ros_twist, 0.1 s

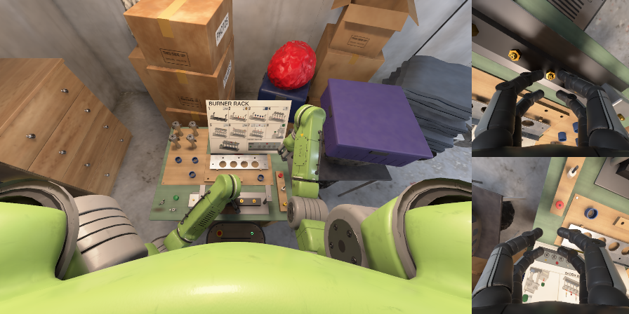R 455 -247 154, 0 0 -100, -35 94 0, 22, tips 19 -19 146, 18 19 147, -18 19 147, -18 -19 146. L 277 40 54, 10 5 -99, -50 87 0, 20, tips 19 18 147, 18 -18 147, -18 -18 146, -18 18 146. Base. Head 0 62. Camera 96 -1 809, 47 0 -88, 0 -100 0

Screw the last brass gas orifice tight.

right_twist: {linear: {x: 0.000, y: 0.000, z: 0.000}, angular: {x: 0.00, y: 0.00, z: 0.00}}
right_gripper: {position: 0.022}
right_thumb: {thumb_x: 0.000, thumb_y: 0.000, thumb_z: 0.000}
right_index: {index_x: 0.000, index_y: 0.000, index_z: 0.000}
right_middle: {middle_x: 0.000, middle_y: 0.000, middle_z: 0.000}
right_ring: {ring_x: 0.000, ring_y: 0.000, ring_z: 0.000}
left_twist: {linear: {x: 0.000, y: 0.000, z: 0.000}, angular: {x: 0.00, y: 0.00, z: -0.18}}
left_gripper: {position: 0.010}
left_thumb: {thumb_x: 0.000, thumb_y: 0.000, thumb_z: 0.000}
left_index: {index_x: 0.000, index_y: 0.000, index_z: 0.000}
left_middle: {middle_x: 0.000, middle_y: 0.000, middle_z: 0.000}
left_ring: {ring_x: 0.000, ring_y: 0.000, ring_z: 0.000}
cmd_vel: {linear: {x: 0.000, y: 0.000}, angular: {z: 0.00}}
head: {pan: 0.00, tilt: 0.00}
